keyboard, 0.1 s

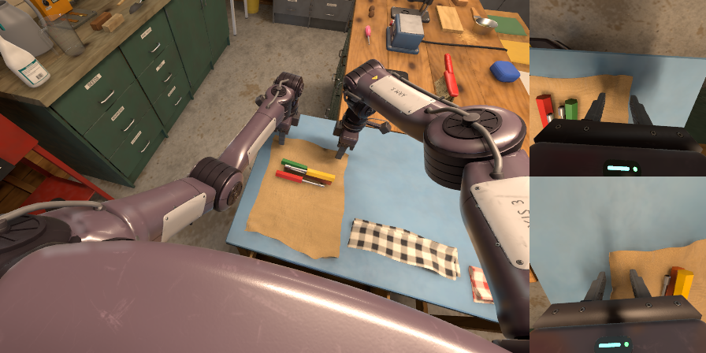R 261 596 464, 0 100 0, -30 0 -95, 43. L 68 601 531, 0 100 0, 30 0 95, 44. Base. Camera 1516, 0 86 51, 100 0 0

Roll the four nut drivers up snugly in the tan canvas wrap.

R> s2
